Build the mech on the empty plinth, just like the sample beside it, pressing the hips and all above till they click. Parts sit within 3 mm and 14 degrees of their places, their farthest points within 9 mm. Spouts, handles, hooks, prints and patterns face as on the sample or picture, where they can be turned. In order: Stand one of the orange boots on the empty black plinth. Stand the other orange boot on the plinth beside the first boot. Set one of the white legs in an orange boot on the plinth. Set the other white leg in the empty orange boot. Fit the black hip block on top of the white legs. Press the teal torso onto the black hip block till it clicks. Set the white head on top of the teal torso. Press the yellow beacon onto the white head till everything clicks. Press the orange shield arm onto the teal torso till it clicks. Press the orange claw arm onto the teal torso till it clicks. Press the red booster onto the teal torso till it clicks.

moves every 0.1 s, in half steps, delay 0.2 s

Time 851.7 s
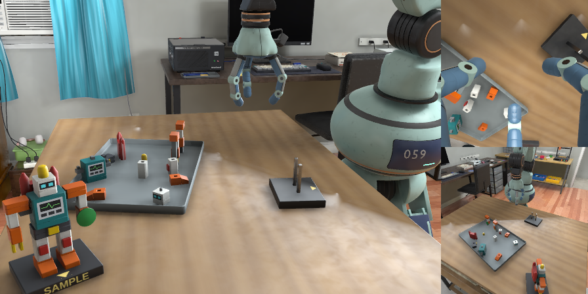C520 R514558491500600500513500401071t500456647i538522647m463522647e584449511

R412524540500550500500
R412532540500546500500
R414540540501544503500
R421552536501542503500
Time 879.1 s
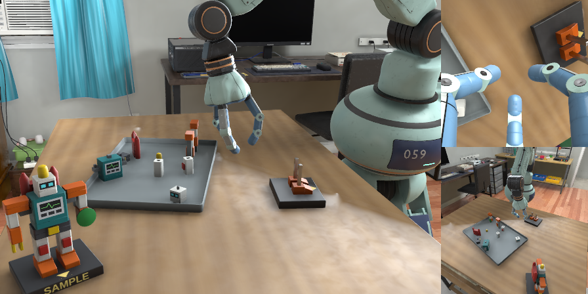C520 R506578469522598495564482425037t500474646i523513646m477514647e561473500

R413518530502488517500
R412520532502488517500
R409522532502490517500
R414522528501492514500
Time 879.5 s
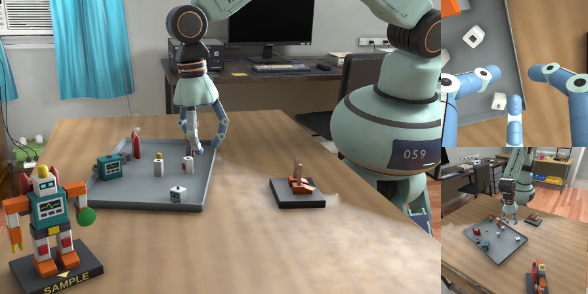C520 R486581476510600498572492432037t500474646i523513646m477514647e553482503

R425522525501492510500
R445522518501496507500
R464520512500498504500
R484512505
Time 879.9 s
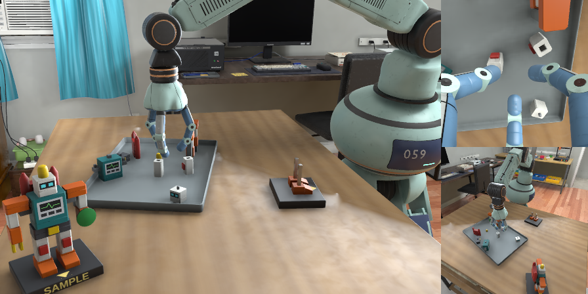C520 R469586482501600500577499436037t500474646i523513646m477514647e546495506

hold
R500500500
hold
R500502500
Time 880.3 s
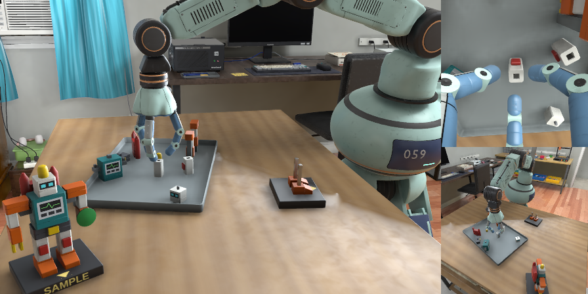C520 R465588484500600500577500437037t500474646i523513646m477514647e544498507

R503514499500496500500
R504524500502494501500
R504524500
R502518501
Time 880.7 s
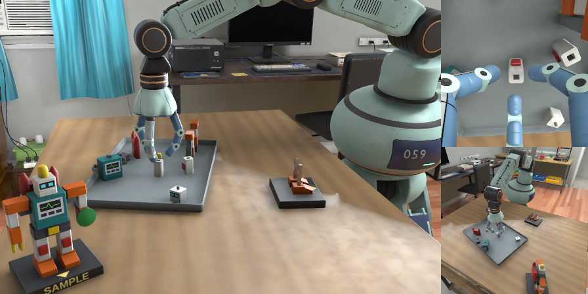C520 R466590484500600500579500438037t500474646i523513646m477514647e544499507

R500510500
R500504500
hold
hold
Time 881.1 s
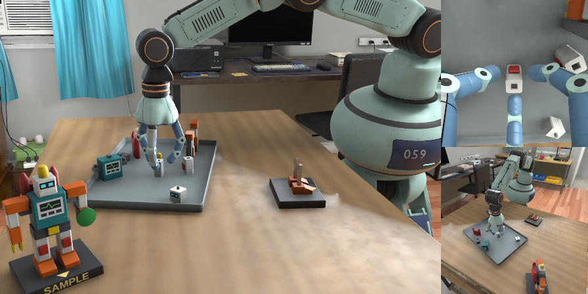C520 R466593484499600500579501439037t500474646i523513646m477514647e544500506

Rt500504500i496498500m504497500
hold
Rm504497500
Rt500504500i496498500m505498500
Rt500504500i496498500m505498500
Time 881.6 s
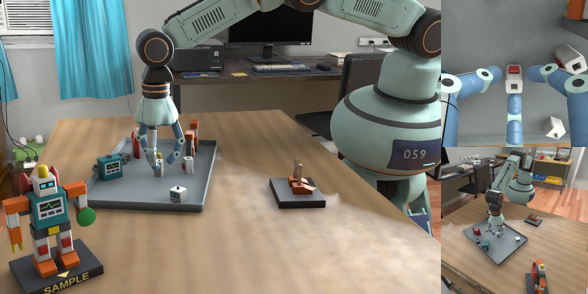C520 R466593484499600500579501439030t500477646i520511646m480511647e544499506

Rm505498500
Rt500504500i496498500m505497500
Rt500504501m504497500
Rt500499500i499499500m500499499
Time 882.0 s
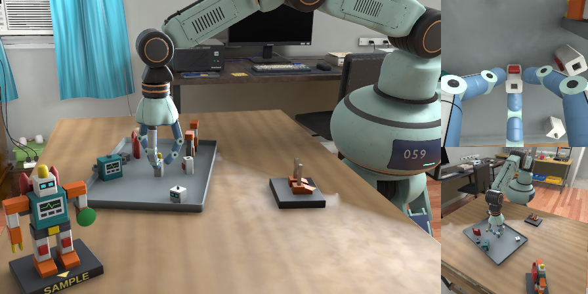C520 R466593484499600500579501439021t500481646i516509646m485509647e544499506

Rt500502499i496498498m505497497
Rt500506496i491495495m510494494
Rt500510495i488493493m513493493
Ri489494494
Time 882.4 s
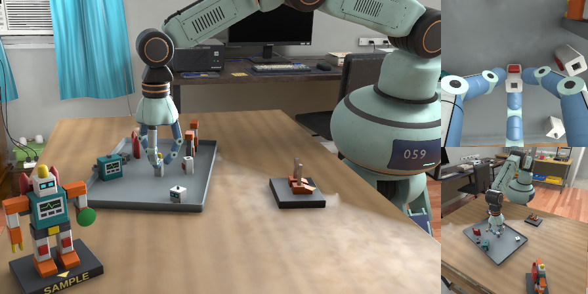C520 R466593484499600500579501439019t500481646i515509646m486508646e544499506

hold
hold
R503484499m510493494
R508466498
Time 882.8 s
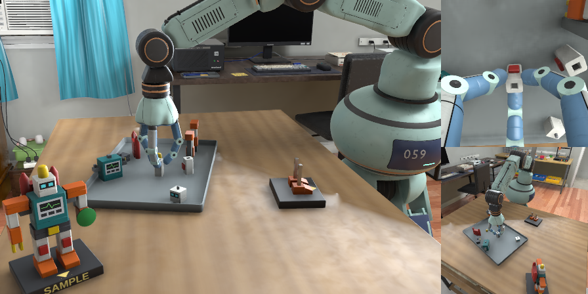C520 R466593484499600500579501439017t500482646i514508646m487508646e544499506

R531452490500512500500
R554446481500524500500
R572452473500534500500
R583462470501542498500
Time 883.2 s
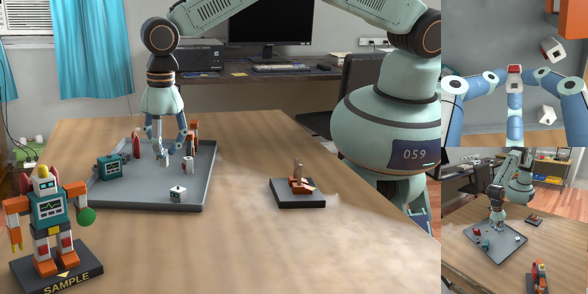C520 R472584481499600500573501432017t500482646i514508646m487508646e549488505

R587470470501548498500
R585476469501550498500
R585480469501552498500
R585482469501554498500
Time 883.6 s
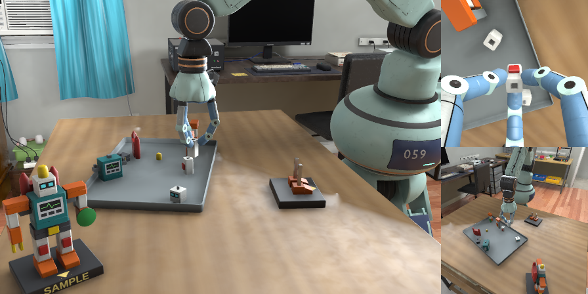C520 R491577475499600500546501411017t500482646i514508646m487508646e562472501

R585482469501556498500
R584482471502556496500
R587484470502554496500i490493495m510493495
R585486469501552498500
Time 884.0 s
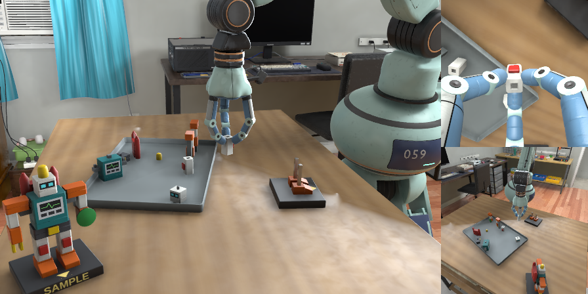C520 R509573468500600501505501400017t500482646i514508646m487508646e574461498

R588486468501550498500
R590488469501546498500
R584496471501540498500
R576504473501532498500
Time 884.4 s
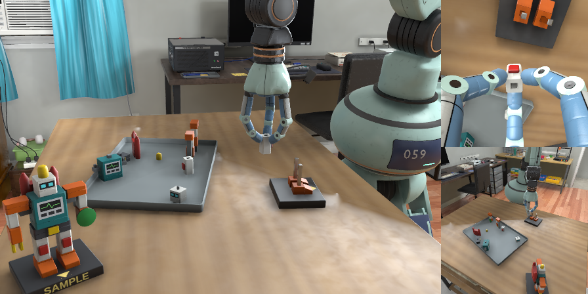C520 R529570461501600501469502405017t500482646i515508646m487508646e586454497

R554514480501520498500
R532518488
R512514495498502499500
hold
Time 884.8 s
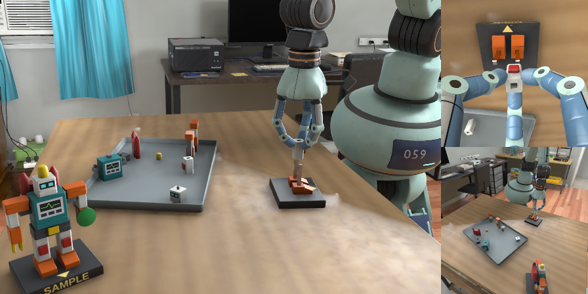C520 R541573457502600502454502411017t500482646i515508646m487508646e592452495

hold
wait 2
R500502500
R501504498
R501508498
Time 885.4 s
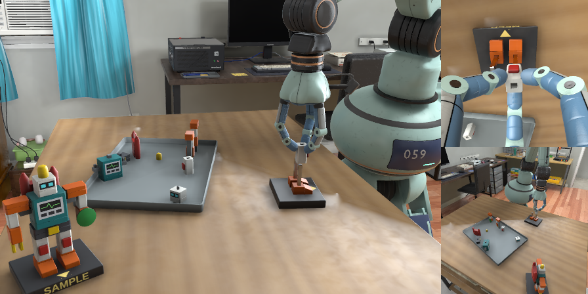C520 R541574457502600501454502411017t500482646i515508646m487508646e592452495

R498510499
R500512500
hold
hold
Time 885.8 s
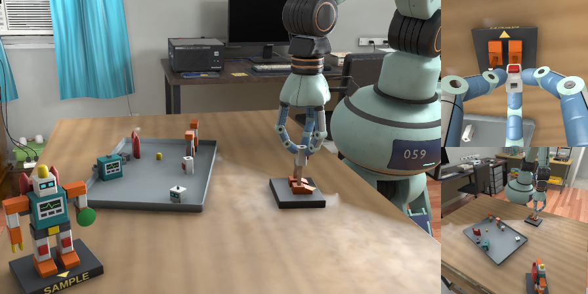C520 R541575456502600501454502411017t500482646i515508646m487508646e591453494

R500500500
Rt500509496i490493494m509492495
R500502500
R500514500
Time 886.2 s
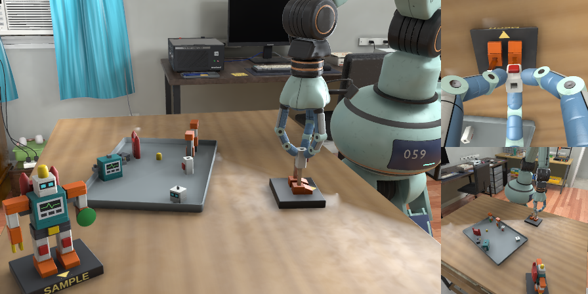C520 R541576456502600501454502411017t500482646i515508646m487508646e591453494

R500528500
R500536500
R500538500
R500530500
